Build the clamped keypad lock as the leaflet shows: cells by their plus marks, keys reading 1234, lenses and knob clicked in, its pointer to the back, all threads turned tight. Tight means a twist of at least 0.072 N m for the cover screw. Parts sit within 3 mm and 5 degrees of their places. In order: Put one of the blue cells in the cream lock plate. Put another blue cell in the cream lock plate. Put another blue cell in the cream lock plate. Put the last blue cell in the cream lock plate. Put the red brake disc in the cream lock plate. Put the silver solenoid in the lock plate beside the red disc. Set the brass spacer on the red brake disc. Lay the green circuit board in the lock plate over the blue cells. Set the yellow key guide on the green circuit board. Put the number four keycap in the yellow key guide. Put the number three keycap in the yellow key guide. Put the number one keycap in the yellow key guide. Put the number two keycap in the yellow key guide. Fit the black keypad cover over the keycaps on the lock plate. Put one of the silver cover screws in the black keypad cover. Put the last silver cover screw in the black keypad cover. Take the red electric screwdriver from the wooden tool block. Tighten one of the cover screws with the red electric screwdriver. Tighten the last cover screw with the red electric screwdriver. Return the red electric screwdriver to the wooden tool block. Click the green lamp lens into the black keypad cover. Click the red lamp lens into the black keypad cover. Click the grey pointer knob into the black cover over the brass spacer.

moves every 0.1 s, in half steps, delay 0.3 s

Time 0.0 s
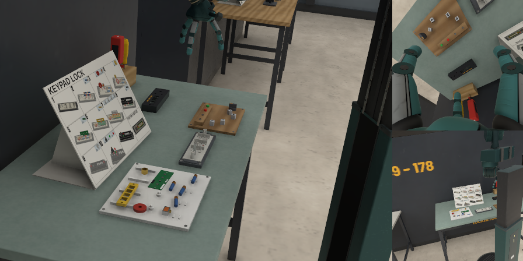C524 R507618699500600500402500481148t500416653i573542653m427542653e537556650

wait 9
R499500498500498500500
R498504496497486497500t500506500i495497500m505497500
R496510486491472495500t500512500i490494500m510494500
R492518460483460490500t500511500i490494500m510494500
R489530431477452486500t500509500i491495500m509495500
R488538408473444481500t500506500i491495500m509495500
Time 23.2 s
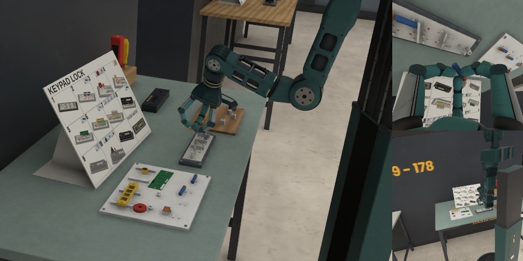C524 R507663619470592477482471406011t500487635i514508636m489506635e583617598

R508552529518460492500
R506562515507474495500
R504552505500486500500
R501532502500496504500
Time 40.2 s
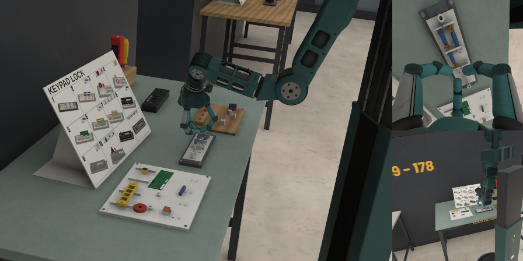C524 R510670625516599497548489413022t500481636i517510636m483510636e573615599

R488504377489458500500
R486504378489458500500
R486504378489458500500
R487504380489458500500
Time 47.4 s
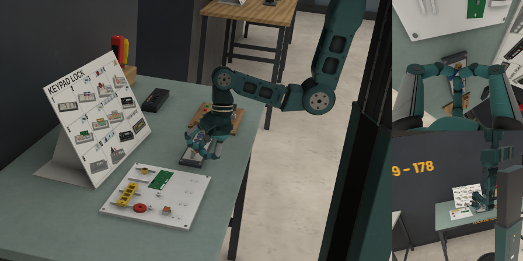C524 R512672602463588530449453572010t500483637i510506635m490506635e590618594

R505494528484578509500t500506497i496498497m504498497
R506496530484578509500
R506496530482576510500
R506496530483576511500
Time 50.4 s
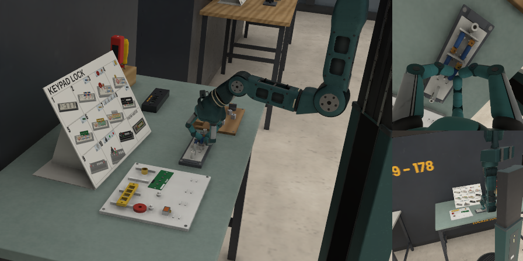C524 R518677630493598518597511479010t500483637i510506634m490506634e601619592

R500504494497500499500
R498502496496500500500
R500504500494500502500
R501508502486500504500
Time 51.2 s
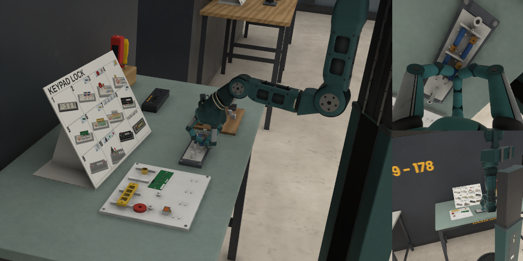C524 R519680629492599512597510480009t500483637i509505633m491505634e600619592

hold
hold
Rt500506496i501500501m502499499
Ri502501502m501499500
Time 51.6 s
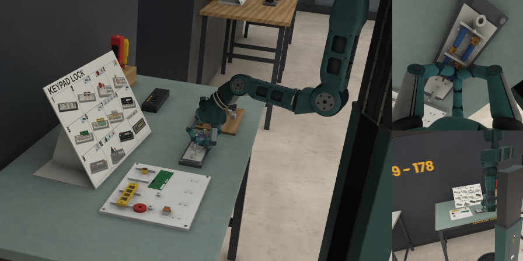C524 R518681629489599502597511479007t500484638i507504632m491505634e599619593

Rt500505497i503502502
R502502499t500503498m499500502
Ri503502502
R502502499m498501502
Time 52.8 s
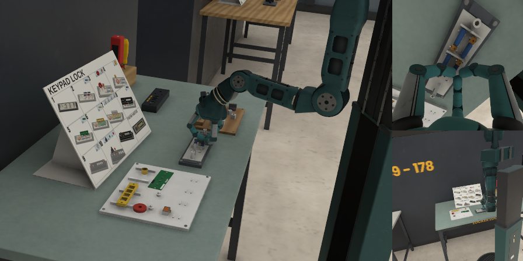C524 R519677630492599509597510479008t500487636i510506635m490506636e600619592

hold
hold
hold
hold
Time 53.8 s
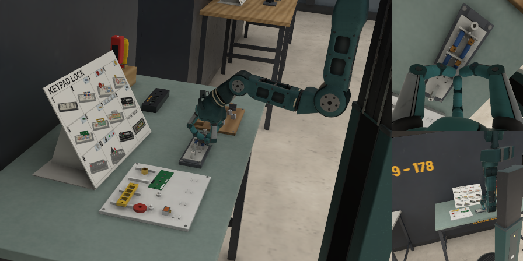C524 R518676630493598517597510480012t500486636i512507637m488507637e601619592

R500460500
R500482500
hold
hold
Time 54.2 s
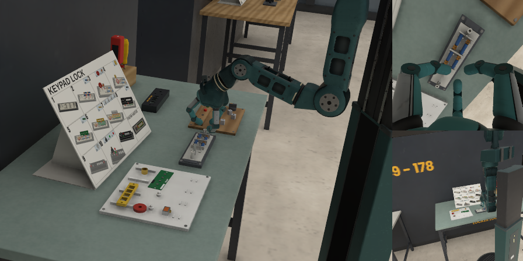C524 R519663630493598517597511480029t500477636i520511637m480512637e600619592

hold
hold
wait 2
R499518503482500492500t500495500i505503500m496502500
R498532505466500486500t500494500m495503500
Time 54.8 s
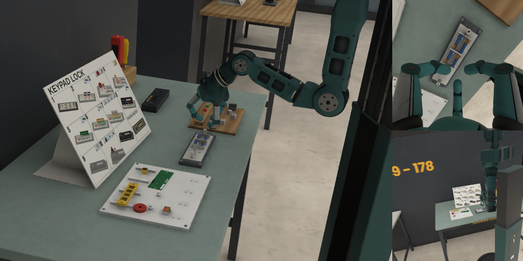C524 R519661630493598517597510480030t500477636i520511637m480512637e600619592

R498522505471500488500i505503500
R499508503
hold
hold
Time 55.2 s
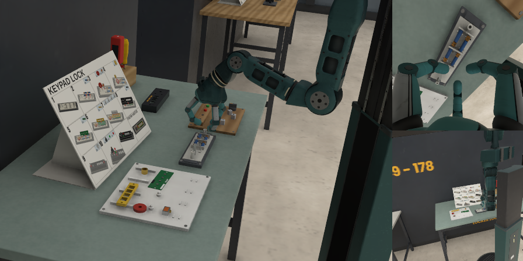C524 R519665630499600502598501479039t500472636i524514637m476514637e595619595

R501498497
hold
B500500504
B500500517
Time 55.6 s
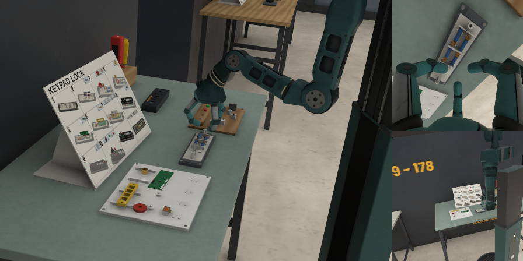C524 R519666630500600500598500479042t500471636i525515637m475515637e593619596

B500500535
B500500552
R501500496 B500500562
B500500566
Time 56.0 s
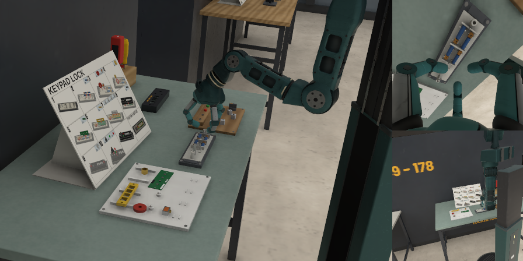C524 R518666627500600500598500482042t500471636i526515637m475515637e593619595

B500500564
B500500556
B500500543
B500500525
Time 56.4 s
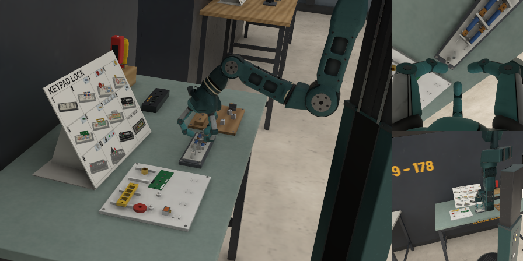C524 R514666608500600500600500500042t500471636i526515637m475515637e594619591

R500500502 B503500511
B515500514
B531501529
B545502544
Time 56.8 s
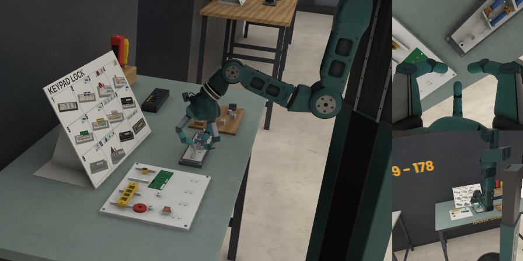C524 R513666597500600500599500511042t500471636i526515637m475515637e595619588

B551502550
B550502548
B541501540
B526501525
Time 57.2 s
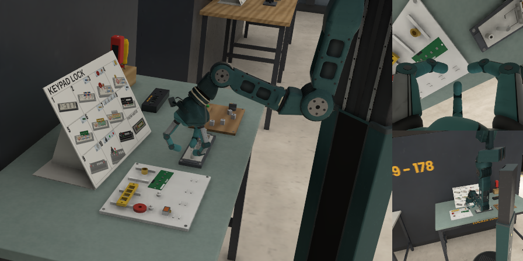C524 R502665581500600500598500520042t500471636i526515637m475515637e586619581

hold
hold
hold
hold
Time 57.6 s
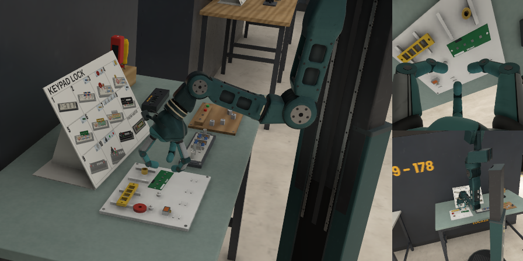C524 R491666560501600501595499530042t500471636i526515637m475515637e573619568

R494502497
hold
hold
hold
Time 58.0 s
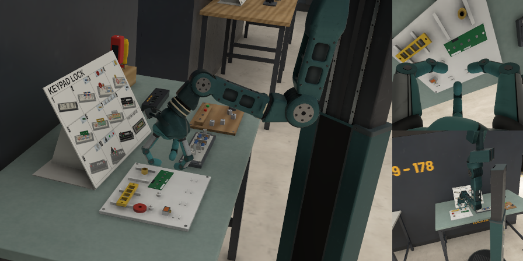C524 R492665562500600500595500530042t500471636i526515637m475515637e574619568

R498500496500498500500
R492504483500496500500
R477512457500488500500
R464520429500482500500
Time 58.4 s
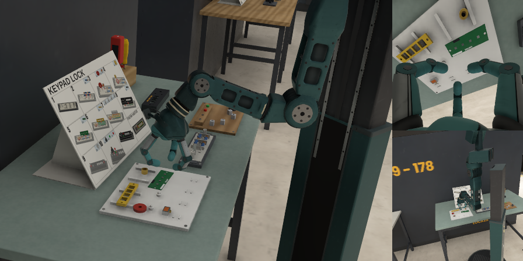C524 R492666561500600500595500530042t500471636i526515637m475515637e573619568

R454524410500478500500
R451524404498476502500
R456522414498480502500
R466520432498486502500
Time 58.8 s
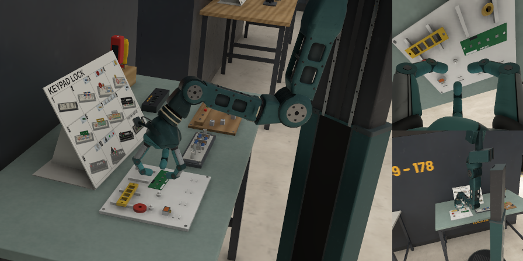C524 R486669550501600500592499539042t500471636i526515637m475515637e568618567

R481522457498492502500
R492526481
R498518496
R500506500500500500500
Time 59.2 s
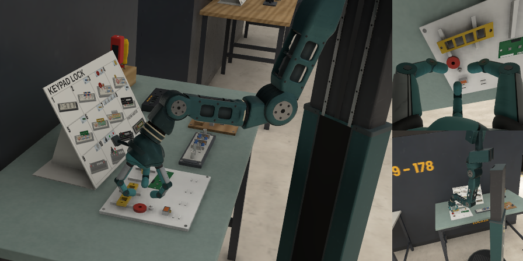C524 R478673534500600500586500551042t500471636i526515637m475515637e557616562

hold
hold
hold
hold
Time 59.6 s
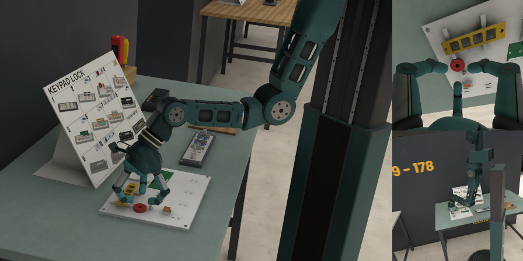C524 R477676533500600500586500551042t500471636i526515637m475515637e555615561

hold
R500518500
R498534502
R496538502
R496528500
R500516500
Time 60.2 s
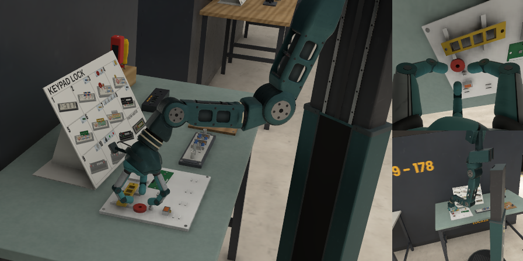C524 R477678533500600500586500551042t500471636i526515637m475515637e555615561

hold
hold
R500500500t500504500i498499500m503499500
Rt500506500i496497500m504497500
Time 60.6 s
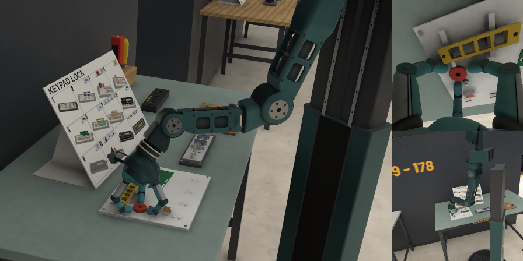C524 R476684533500600500586500551042t500471636i526515637m475515637e554615561

Rt500506500
Ri496498500m504497500
Rt500502500i496498500
Rt500499499i498499499m502499499
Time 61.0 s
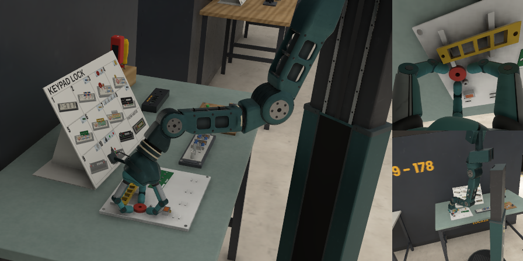C524 R477684533500600500586500551037t500474636i524514636m477513637e554615561

Rt500501498i496498497m504498497
Rt500503497i494496495m507496495
Ri494496496m506496496
hold
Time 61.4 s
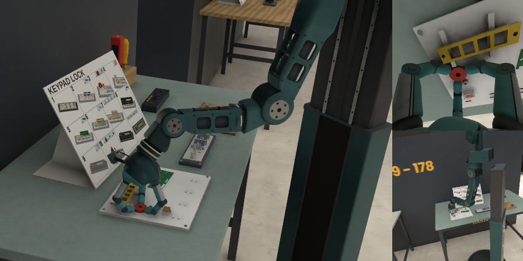C524 R477684533500600500586500551032t500476636i521512637m479512637e554615561

hold
R500492500
R500484500
R502472504
R505462513
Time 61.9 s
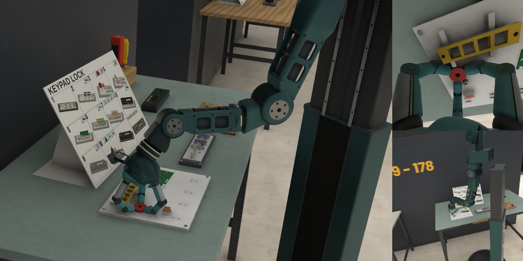C524 R477684533500600500586500551030t500477635i520512635m480511635e554615561

R514464534500504500500
R525474557500506500500i495496498
R535482581500510500500
R541486597500514500500
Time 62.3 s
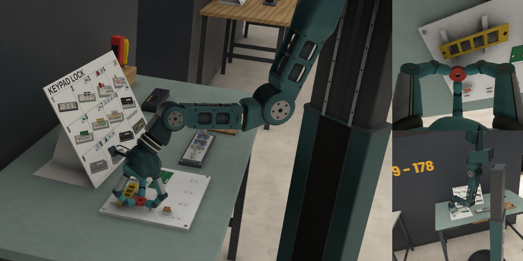C524 R477678534500600500586500551030t500477635i520512635m480511635e555615561

R544488604500516498500i495496497m505496497
R544488606500518498500i495496497
R544488606502520498500i495496497
R544490606502522500500i495496497m505496498
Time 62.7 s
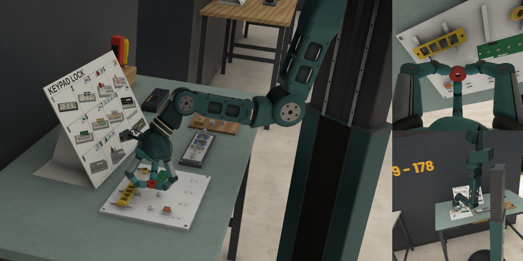C524 R483674550499600499589501545030t500477635i520512636m480511635e565618566

R544490606502524500500i495496496m505496497
R546488608502526498500i495496496m505496497
R544488608502526498500t500502499i495496497m505496497
R544488608502528498500i495496497m505496497
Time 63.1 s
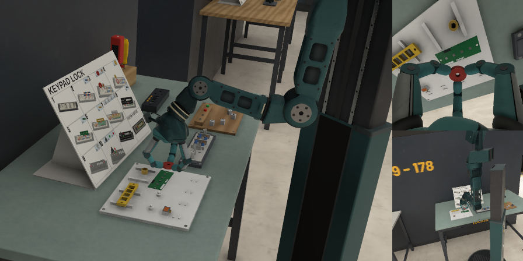C524 R493671572499600499595501532030t500477635i520512636m480511635e575619568

R544488606502528498500i496496497m505496497
R541490599502526498500i496496497m505496497
R533494580500522498500i496496497m504496497
R523502559500516498500i496495498m504496497
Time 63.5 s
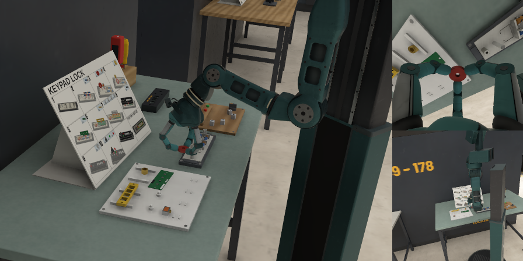C524 R503669595499600499599501513030t500477635i520512635m480511636e579619568

R512516534502508500500i496495498m504495497
R502524514i496495498m504495497
R500520502i496495497m504495497
Ri495495497m504495497
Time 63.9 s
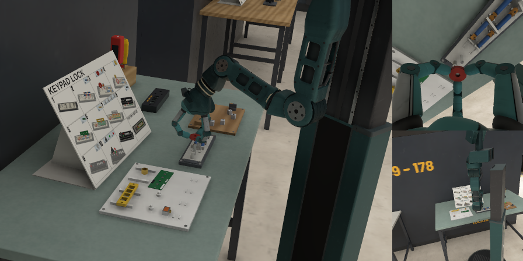C524 R510667612500600499600500497030t500477635i520512635m480511636e577619569

Ri496495497m504495497
Rt500503499i496495497m504495497
Ri496495497m504495497
Ri496495497m504495497
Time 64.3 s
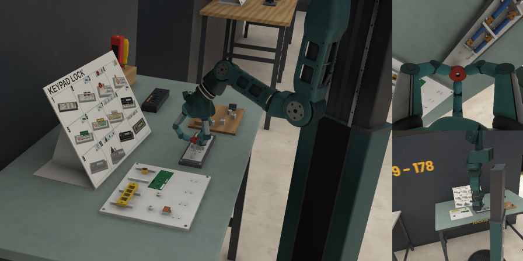C524 R510671613499600500600501496030t500477635i520512636m480511635e577619569

Ri496495497m504495497
Ri496495497m504495497
Ri496495497m504495497
Ri496495497m504495497
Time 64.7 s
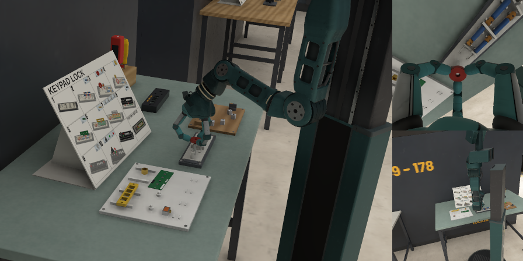C524 R510671613499600500600501496030t500477635i520512635m480511635e577619569

Ri496495497m504495497
R500500500500496500500i496495497m504495497
R500500500500490500500i496495497m504495497
R500500502500474500500i496495497m504495497
R500502502500456500500i496495497m504495497
R500502502500440502500i496495497m504495497
R500504500498432502500i496495497m504495497
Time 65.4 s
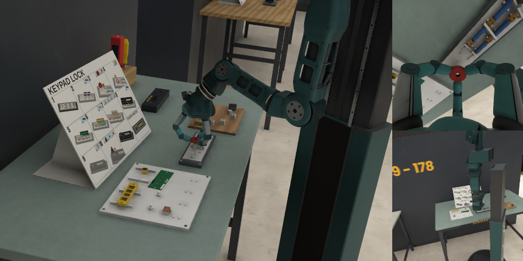C524 R510671613499600500600501501030t500477635i520512635m480511635e577619569

R500502502498438502500t500503498i496495497m503495497
R500502502500450502500i496495497m503495497
R500500500500468502500i496495497m503495497
R500500500500486500500i496495497m503495498
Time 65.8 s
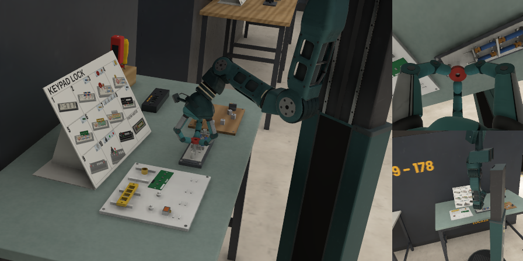C524 R510672614499600499590502544030t500477635i520512635m480511635e573618573

Ri496495497m503495498
Ri496494497m503495498
R500500500500500500500i496494497m504495498
Ri496494497m504495497
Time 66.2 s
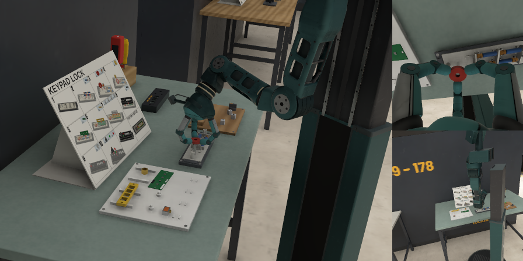C524 R510672614498600499580502560030t500477635i520512635m480511635e570618577

Ri496494497m504495497
Ri496494497m504495497
Ri496494497m503495497
Ri496494497m503495497
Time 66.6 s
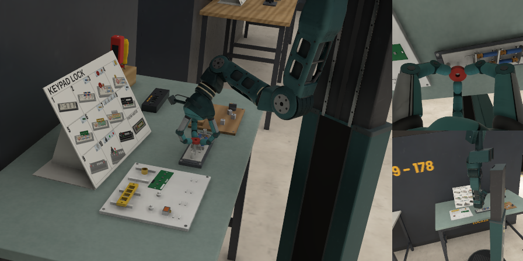C524 R510672614498600499580502560030t500477635i520512635m480511636e570618577

Ri496494497m503495497
Ri496494497m503495498
Ri496494497m503495498
R500502500500500498500i497494497m503495498
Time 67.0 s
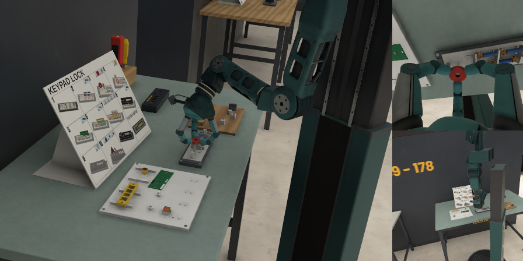C524 R510672614498600499580502560030t500477635i520512635m480511635e570618577

R500504500i497494497m503495498
R500510500500498498500i497494497m503495498
R500520500i497494497m503495497
R500530500i497494497m503494497
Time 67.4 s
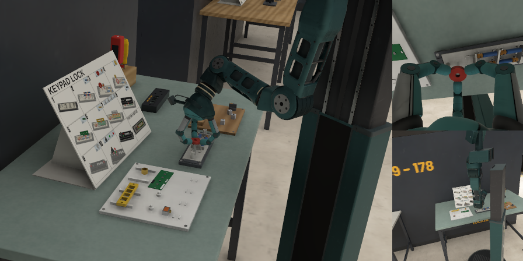C524 R510672614499600499580502560030t500477635i520512635m480512635e570618577

R502536500i497494497m503494497
R500532500i497494498m503495498
R500522500i497494498m503494498
R500510500i497494498m503494498
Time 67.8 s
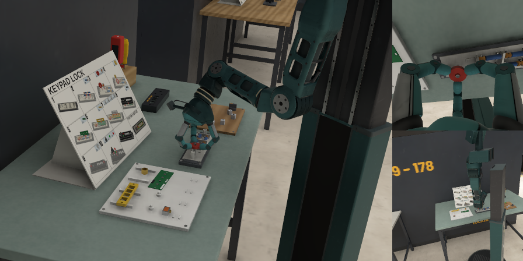C524 R510677614499600499579501561030t500477635i520512635m480511635e570618577

Ri497494497m503494498
Ri497494497m503494497
Ri497494497m503494497
Ri497494497m503494497
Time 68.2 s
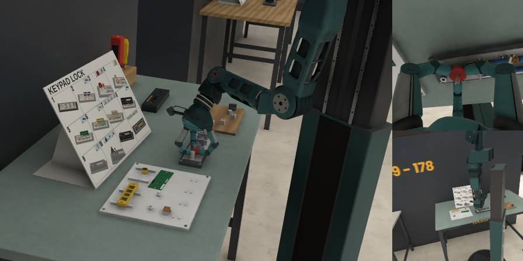C524 R510681614499600499579501561030t500477635i520512635m480512636e570618577

Rt500503499i497494498m503494498
Ri498496498m502496498
Rt500501500i499499500m501498500
Rt500499500i501500500m499500500
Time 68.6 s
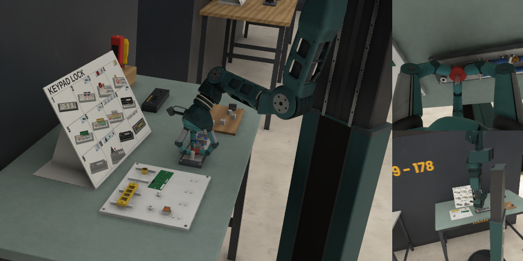C524 R510681614499600499579501561030t500477635i520512635m480511635e570618577

Rt500498500
Rt500498500i502501500m498501500
Rt500498500i502501500
hold
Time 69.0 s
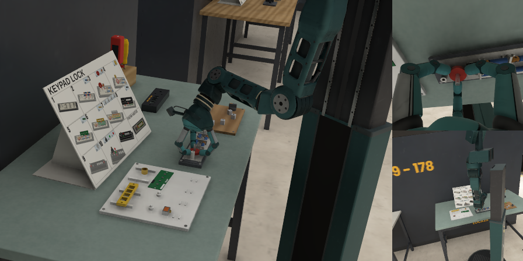C524 R510681614499600499579501561032t500476636i521512635m479512636e570618577

Ri502501500m499501499
hold
Ri502501500
hold
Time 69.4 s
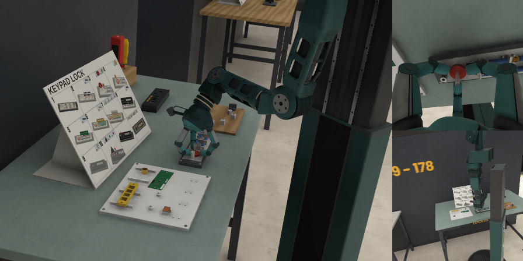C524 R510681614499600499579501561035t500474636i522513635m478513636e570618577

hold
R500486500i501501501
R498468496t500499499
R496450481500492502500t500499500m499500501
R493444461502482504500t500498501i500500501
R486460432503470508500m499501501
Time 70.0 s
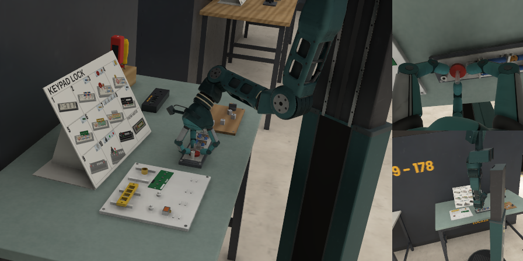C524 R510679614499600499579501561037t500474636i524514635m477513635e570618577

R479484407505460511500
R475498390507452513500
R473502386508448515500
R473502386508446515500
